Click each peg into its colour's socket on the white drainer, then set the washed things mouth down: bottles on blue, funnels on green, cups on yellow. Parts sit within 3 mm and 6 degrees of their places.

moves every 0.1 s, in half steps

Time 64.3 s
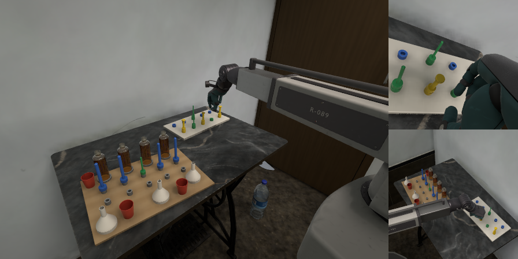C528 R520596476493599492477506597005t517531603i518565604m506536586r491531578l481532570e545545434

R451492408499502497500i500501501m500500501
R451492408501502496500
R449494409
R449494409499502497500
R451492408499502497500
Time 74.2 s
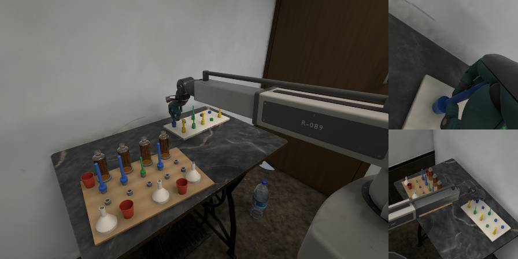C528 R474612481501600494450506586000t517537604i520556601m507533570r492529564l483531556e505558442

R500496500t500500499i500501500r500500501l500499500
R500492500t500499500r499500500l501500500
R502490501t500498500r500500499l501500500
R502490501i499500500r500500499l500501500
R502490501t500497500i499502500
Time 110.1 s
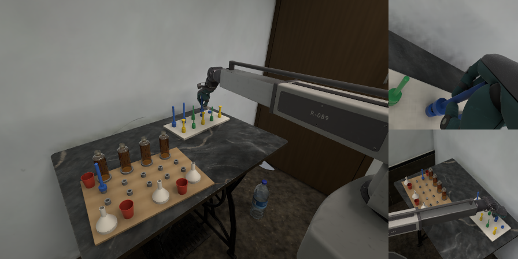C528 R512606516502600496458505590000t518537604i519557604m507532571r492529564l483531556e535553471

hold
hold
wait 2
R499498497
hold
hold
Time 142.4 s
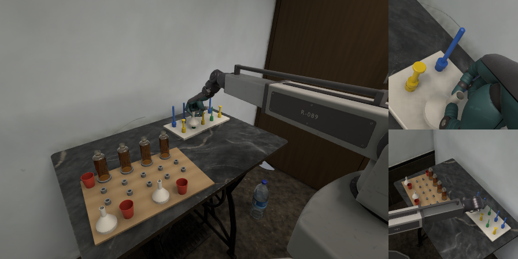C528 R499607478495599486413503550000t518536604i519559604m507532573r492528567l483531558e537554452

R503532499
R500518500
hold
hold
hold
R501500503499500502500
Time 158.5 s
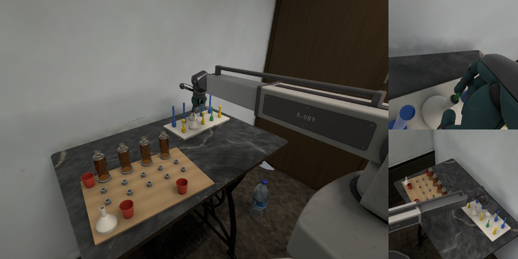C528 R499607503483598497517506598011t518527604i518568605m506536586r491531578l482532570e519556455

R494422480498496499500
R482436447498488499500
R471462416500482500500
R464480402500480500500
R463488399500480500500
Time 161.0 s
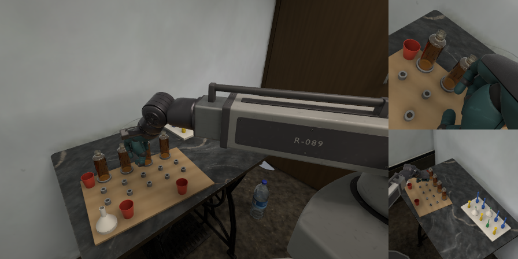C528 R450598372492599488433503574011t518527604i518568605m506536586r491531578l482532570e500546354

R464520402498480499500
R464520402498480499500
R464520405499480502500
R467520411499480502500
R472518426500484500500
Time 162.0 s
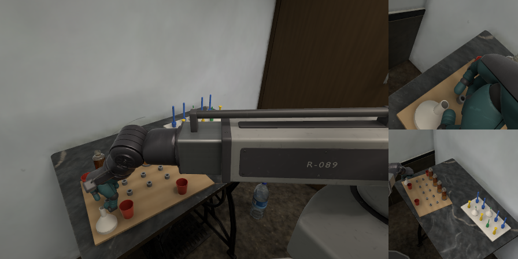C528 R439605340495599487418503557011t518527604i518568605m506536586r491531578l482532570e491553331

hold
hold
R502518497
R503536492
R500538493
R498528496
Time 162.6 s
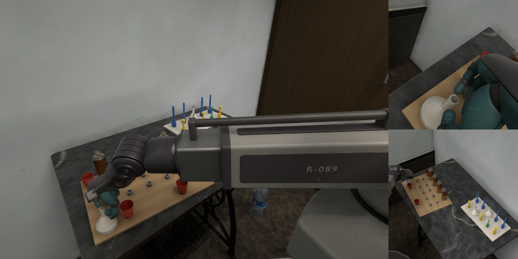C528 R439611339495599487418503557011t518527604i518568605m506536586r491531578l482532570e491558330

R499516497
hold
hold
R501498503t500502500i500498500
Rt500506499i501495499
hold
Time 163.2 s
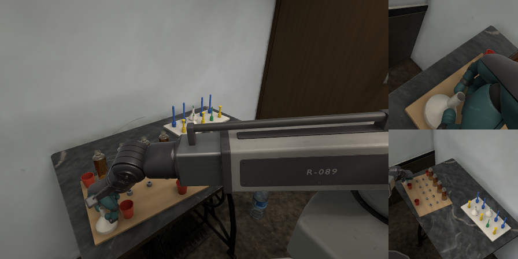C528 R438613338495599487418503557008t518529604i518566605m506536586r491531578l482532570e491559329

Ri501495499
Ri500495499
Ri500495499
Rt500502500i501496499
Rt500503500i501496499
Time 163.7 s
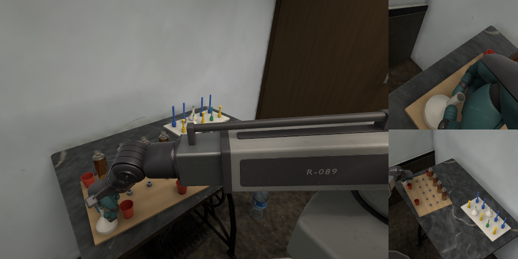C528 R438613338495599487418503557000t518533604i519559604m506536586r491531578l482532570e491559329

Rt499500500i500499500
Rt500502499i500497499m500499498r500500497l500500499
Rt500503498i500497498m500498496r500499496l501499496
Rt501504498i501496497m500498496r500499496
Ri501495498m500498496r500499496l502499496
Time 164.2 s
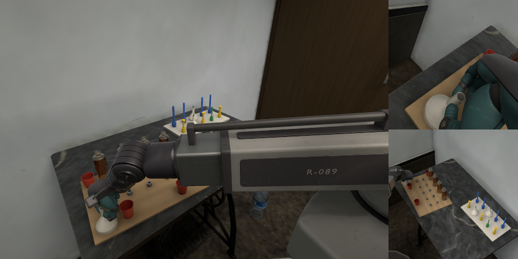C528 R438613338495599487418503557000t518535604i519559604m506535583r492530575l483531567e491559329

Rm500498496r500499496l501500496
Rm500499496r500499496l501500496
R501496503m500499496r500499496l501500497
R501476503i501495497m500499496r500499496l501500497
R502452504m500499496r500499496
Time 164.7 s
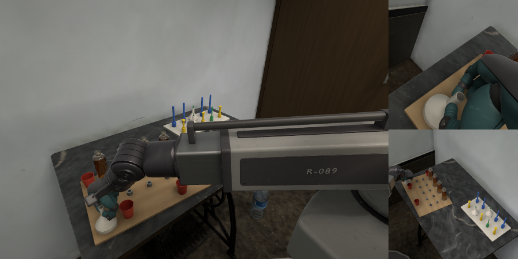C528 R438611338495599487418503557000t518535604i519559604m506533577r492529570l484531561e491558330

R509430515
R517420535m500500497r500500497
R531438561
R544460586
R551470598
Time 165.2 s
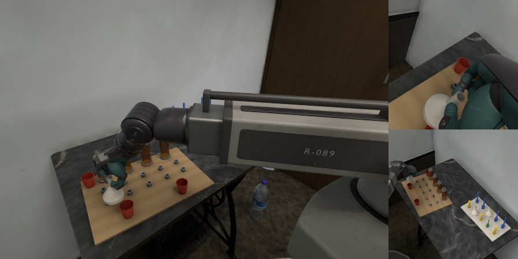C528 R445595350494599487418503557000t518535604i519559604m507532573r492529568l484531559e497544339

R554474600
R552474599
R549474600
R551474598
R551474598
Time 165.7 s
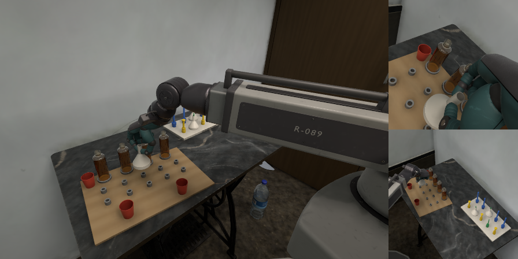C528 R459587377494599486418503557000t518535604i519559604m507532573r492529568l484531559e509539360

R551474598
R551474598
R551474598
R551476598
R552480599
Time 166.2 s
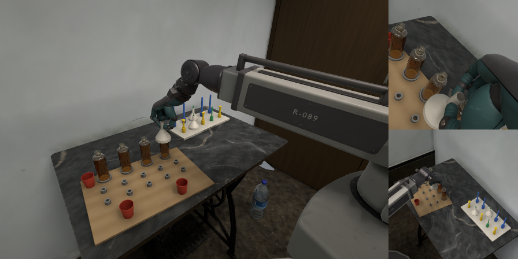C528 R472580403494599487418503557000t518535604i519559604m507532573r492529568l484531559e520533381

R551486601
R551494601
R553500602
R553504602
R551504601
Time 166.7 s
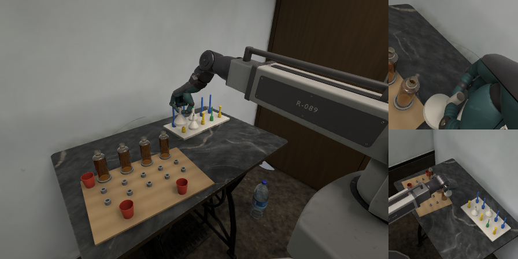C528 R487579430494599486418503557000t518535604i519559604m507532573r492529568l484531559e530532404

R553504602
R552504599
R552504599
R552504599
R553504602
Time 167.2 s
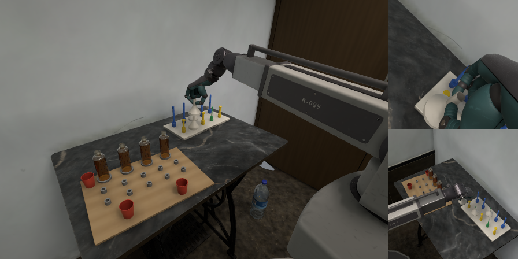C528 R501580457494599487418503557000t518535604i519559604m507532573r492529568l484531559e540532428

R553504602
R553504602
R552504599
R552502599
R551504598
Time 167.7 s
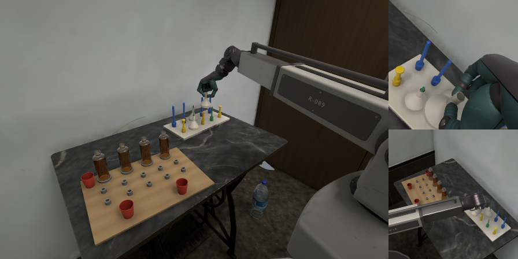C528 R515581484494599486418503557000t518535604i519559604m507532573r492529568l484531559e551533454

R546508590
R538514573
R526526548
R512536525
R504524508
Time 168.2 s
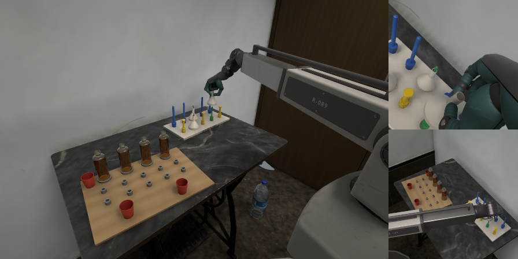C528 R524587500494599487418503557000t518535604i519559604m507532573r492529568l484531559e558537470

R501508503
R500500500
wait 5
R500500500
hold
hold
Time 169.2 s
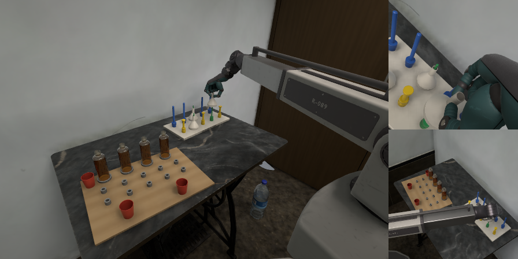C528 R524588500495599487418503558000t518535604i519559604m507532573r492529568l484531559e558538469

R501520503498500499500
R501544503
R501562503499500497500
R501568503
R502564501
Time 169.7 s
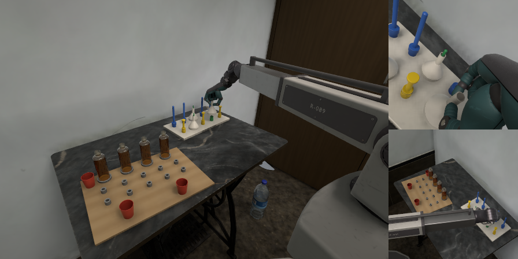C528 R524601501496599486418505558000t518535604i519559604m507532573r492529568l484531559e557548470

R500552500
R500542500
R500530500
R502518501
hold
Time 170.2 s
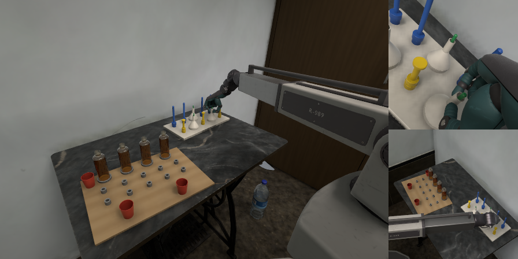C528 R524610501496599486418505558000t518535604i519559604m507532573r492529568l484531559e557557470

hold
hold
R502500501499500502500
R503502502
R503506502497500501500
R502508501t499502499i500496498
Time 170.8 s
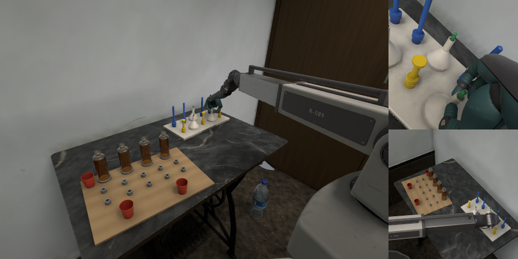C528 R524611501495599485418505558000t518535604i519559604m507532573r492529568l484531559e558558471

Rt500501499i500499499r500500499
Rt500499500i500501500r500500499
Rr499500500
Rt500498500r499500500
Ri500501500r500500499
Rt500497500i500503501r500500499
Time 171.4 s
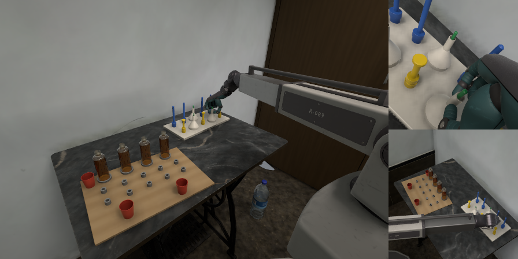C528 R524611501495599485418505558000t518533604i519561604m507532573r492529568l484531559e558558471

Rt499493501i499508501m500501503r500501503l500500502
Rt500493500i499508501m500502508l499501505
Rt500496500i499505500m500502510l499500505
Rm500503508r500501503
Rm500502506r500501503l500500506
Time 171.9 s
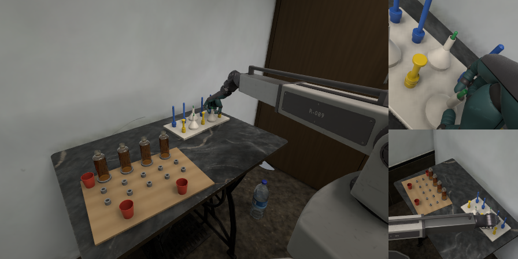C528 R524611501495599485418505558011t518527604i518569605m507535584r492530573l482531564e558558471

Rr500501503
Rt499500500r500501503
Rr499501503l500501502
Rl500501502
Rr500500501l500501502
hold
Rm500501501
R500498500
R501488503
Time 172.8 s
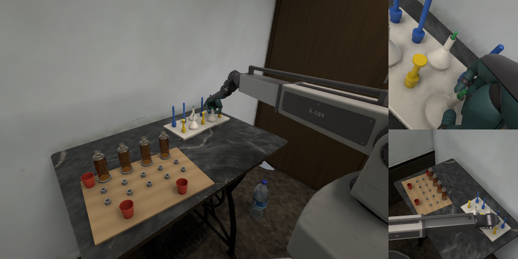C528 R524611501495599485418505558011t517527604i518569605m507536587r492531578l482532570e558558471

R502474504
R504452505
R502432501
R500414500
R500406500
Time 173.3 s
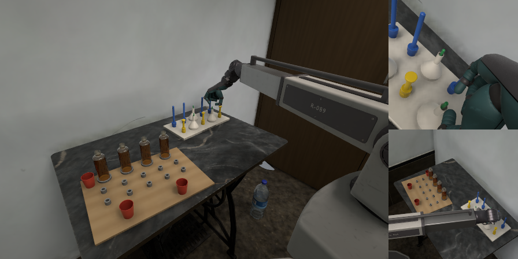C528 R525596501495599485418505558011t517527604i518569605m507537587r492531578l482532570e558545471

R502412501
R502428501
R499458502
hold
hold
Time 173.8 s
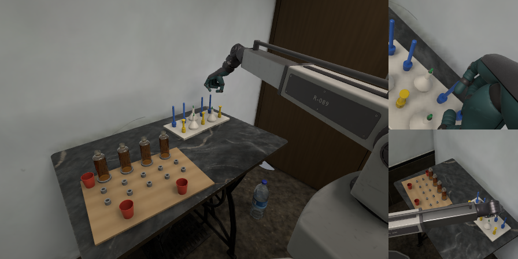C528 R525581501495599485418505558011t517527604i518569605m507537587r492531578l482532570e558532471

hold
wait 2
Rt501498503i499504505m499502503
Rt502489512i498515513m498512519
Rt500476517i501526514m498532533
Rt498470513i506526508m500559530
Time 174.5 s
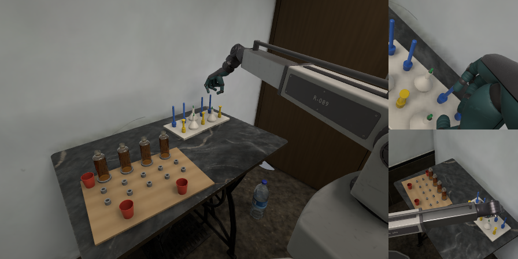C528 R525581501495599485418505558036t519516616i516584618m505549606r492531578l482532570e558532472

Rt497475506m500549517
Rt498485501i505507500m502533503
Ri502505499m501516499
hold
R501500496500498500500t499502500i501501500m501497500
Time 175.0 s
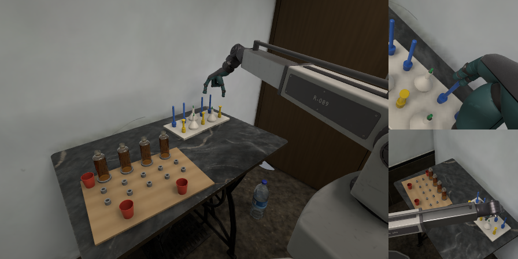C528 R525581501495599485418505558093t516490622i523603619m506604623r492531578l482532570e558532472

R493506471497494501500t499506500i500496501m501491500
R482512443493490503500t500509500i500493502m500488500
R473516420488488504500t500510500i500491503m500488500
R471520409485486505500t500511500m500489500
R472522405485484505500t500511500i500493502m500489500
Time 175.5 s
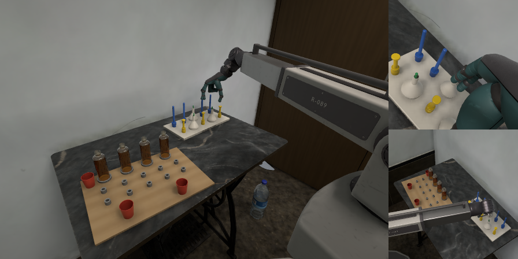C528 R520584485495597478413507549074t515502622i524594622m506588623r492531578l482532570e555536462

R469522401485484505500t500510500i500492501m500495500
R468520403487484506500t500509500i500490501m500496500
R469520405487484506500t500504500i500498500m500499500
R470522404485484505500t500499500i500499500m500496500r500500498l501500499
R470522404485484505500t500495500m500499500r499500500l500500501
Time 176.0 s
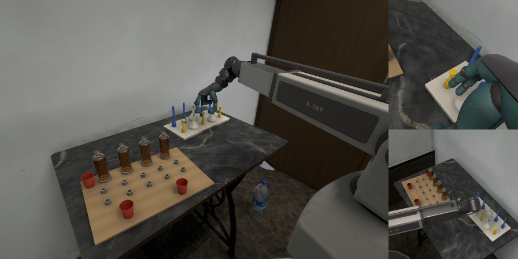C528 R511590458495594465407508535056t515513622i524586623m506581623r492531578l482532570e550542445

R470520404484484506500t500499500i500495500
R470520404484484506500t500504500
R470522404485484505500i500496500
R468522403485484505500t500504499i500499500m500498500r501500499l501500500
R467522404485484505500t500507499i500498500m500496499r501499496l501500497
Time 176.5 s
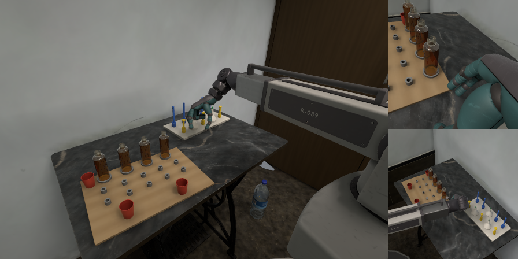C528 R503596431497588453402507520051t516514622i524581623m506580623r491531579l482532570e543550430

R467520404485484505500t499501500i500499500m500501500r500500499l501501500
R470520404485484505500t500501500i500498500m500499500l500500501
R470522404485484505500t500497500i501500500m500502500
R467522404484484506500t500498500i500501500m500501500l500500501
R469522405485484505500i500501500
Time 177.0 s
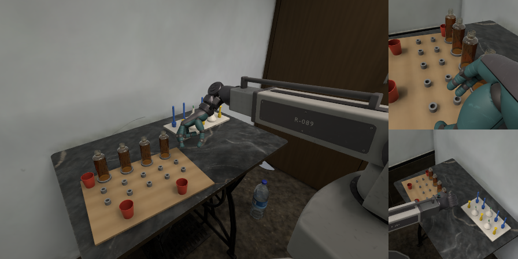C528 R494601404501581442400504504049t515516622i524580623m506579623r491531578l482532570e535558414

R469520408487484506500
R471518414487486506500
R477516430488490504500
R483514446491492503500
R490506472
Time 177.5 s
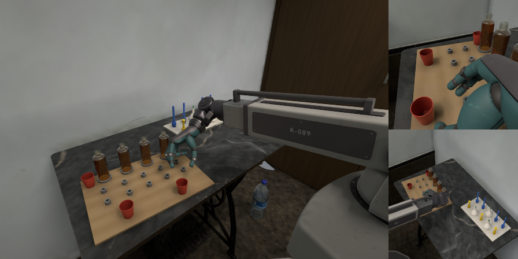C528 R487606382506575434400500492050t515515622i524580623m506580623r491531578l482532570e528566401

hold
hold
hold
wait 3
R502500504
hold
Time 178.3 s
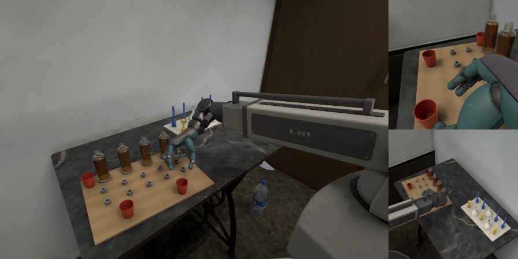C528 R487606381506574433400500492050t515515622i524580623m506580623r491531578l482532570e528566401

hold
hold
R504516476
R507532457
R507536457
R505534467
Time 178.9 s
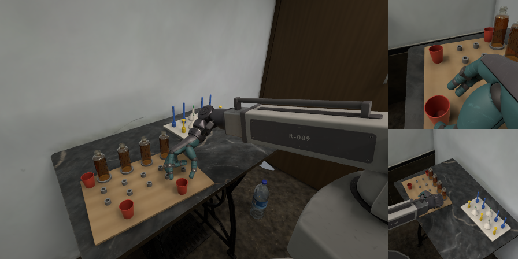C528 R488612374506574433400500492050t515515622i524580623m506580623r491531578l482532570e529570394

R503530481
R503524488
R502512494
hold
R501500503
R501500503t500502500i500499500m500499500
Rt500505500i500495500m500496500
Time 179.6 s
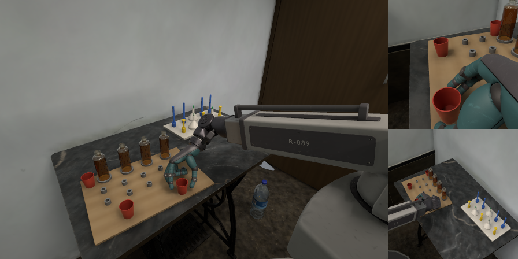C528 R488617370506575434400500492050t515515622i524580623m506580623r491531578l482532570e529574391

hold
Ri500495500m500496500
Ri500494500m500496500
Ri500494500m500496500
Rt500502500i500494500m500496500
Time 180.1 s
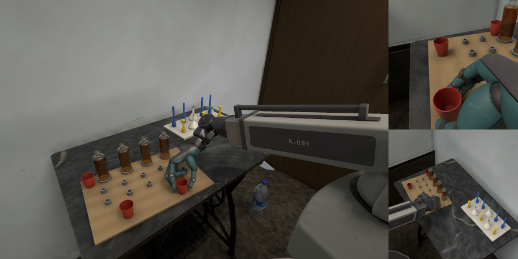C528 R488617370506575434400500492037t515520622i524571623m506573623r491531578l482532570e529574391

Rt500504500i500494500m500496500
Rt500504500i500494500m500496500
Rt499500500i500499500m500496500
Rt500499500m500496501
Rm500496501
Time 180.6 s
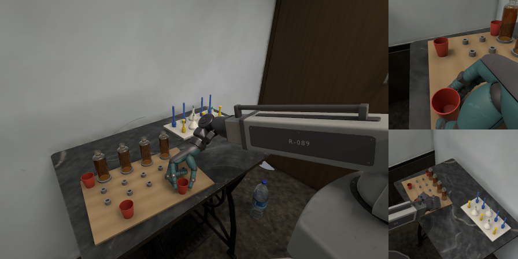C528 R488617370506575434400500492032t515520622i524568623m506567623r491531578l482532570e529574391

Rm500495500
Rt500501500
Rt500507499i500496500r500499499l501500500
Rt500508499m500499499r500499496l501500497
Rt500508499i499496500m500498499
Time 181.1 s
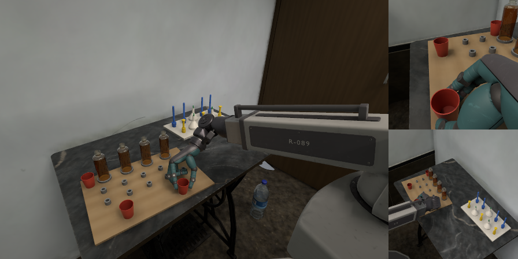C528 R488617370506575434400500492030t515520622i524566623m506564623r491531577l482532569e529574391

Ri499496499m500497499r500499496l501499497
Rr500499496l501500497
Rr500499496
hold
R501496503
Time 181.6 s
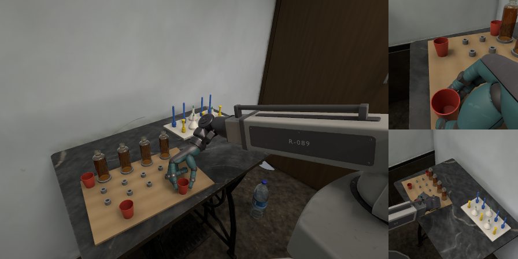C528 R488617370506575434400500492029t515521622i524565623m506564623r491530572l482532564e529574391

R501476506503500499500
R501458513507502497500
R500460529516508494500
R498472544527512491500
R498480551533514490500
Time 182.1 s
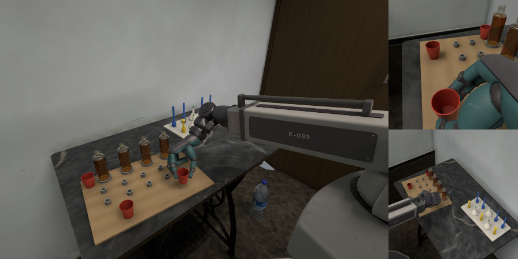C528 R488609376506582443400505497029t515521622i524565623m506564623r491530572l482532564e530564391

R498484554533516490500
R498486554533516490500
R498488554534516489500
R499488552537516488500
R500488550535516490500
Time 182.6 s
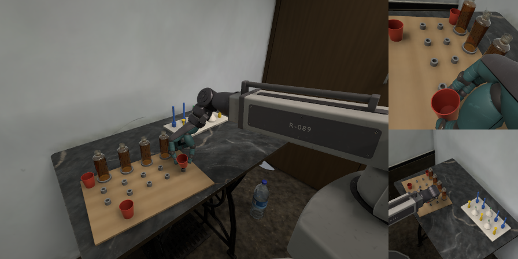C528 R487606391508595469402513515029t515521622i524565623m506564623r491530572l482532564e529553388

R500488550535516490500
R503488550535516490500
R504488548534516489500
R504488548535516487500
R505494547537516488500
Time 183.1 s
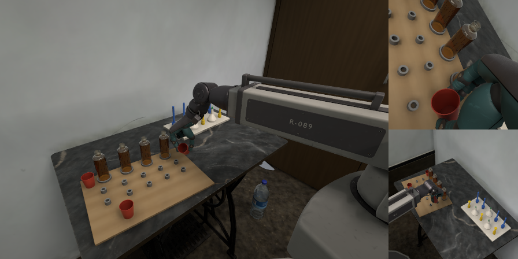C528 R488602405516599498407516534029t515521622i524565623m506564623r491530572l482532564e526547383

R506500545535516490500
R508510543535514490500
R508518543537516488500
R509524544535516487500
R510526543534516489500
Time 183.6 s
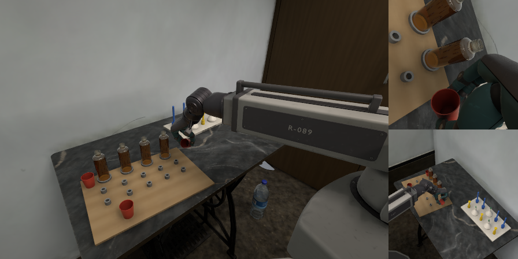C528 R490605418528592526415511551029t515521622i524565623m506564623r491530572l482532564e522552378

R510528543535516490500
R510528540535514490500
R510532535531514489500
R509534530525512490500
R506536523519508493500
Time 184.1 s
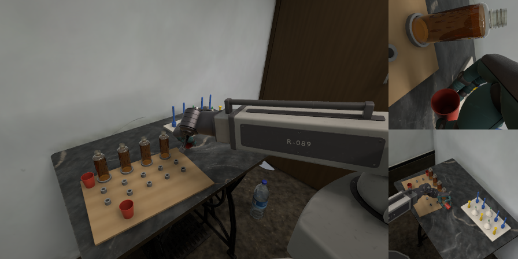C528 R493612428541579546423502564029t515521622i524565623m506564623r491530572l482532564e516565375

R505538515512504496500
R504534508507502497500
R502524504t501506499i500498500m500498499r500500498l501500500
R501514503t500502500i500499500m500499500r500500499
Rt500499500i500500499m500501500r500500501l500500501
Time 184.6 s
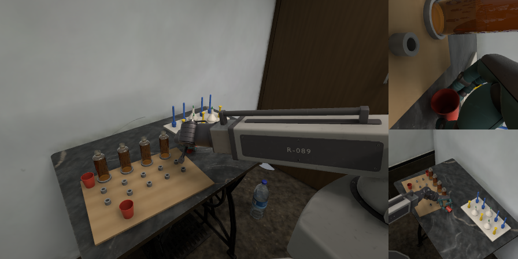C528 R494620430544575550425500566030t515521623i524566623m506565623r491530571l482531564e515573375

Ri500501500r500500501l500500501
Rt500499500m500501500
Rt500499500i500501500m500501500r500500499
Rt500497500i500503500m500503500
Rt500495500i500508500m500508500r500500501l500500502
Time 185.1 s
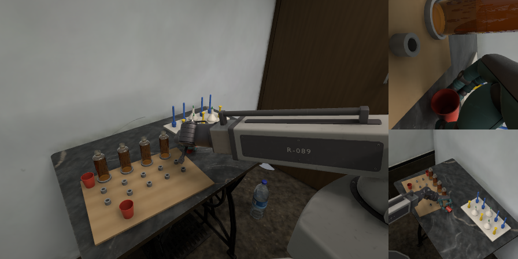C528 R494620430544575550425500566034t515518623i524568623m506567623r492530572l482531564e515573375

Ri500510500m500511500r500501503l500501502
Rt500498500l500501502
Rt500501499r500501503l500501502
Rt500502499m500501499r500501503l500500504
Rt500502500
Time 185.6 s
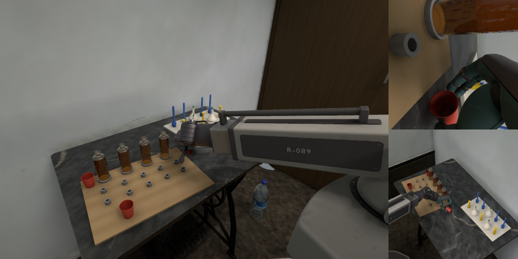C528 R494620430544575550425500566047t515516622i524578623m507577623r492531577l482532568e515573375

hold
Rt500501500
hold
Rl501501501
hold
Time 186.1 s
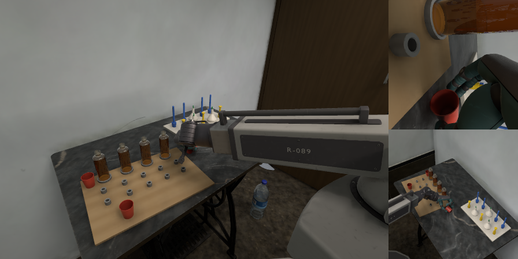C528 R494620430544575550425500566045t515517622i524578623m506577623r492532578l482532570e515573375

hold
R504498505489500510500
R506496506479500517500
R506494506474500521500
R506496506471498522500
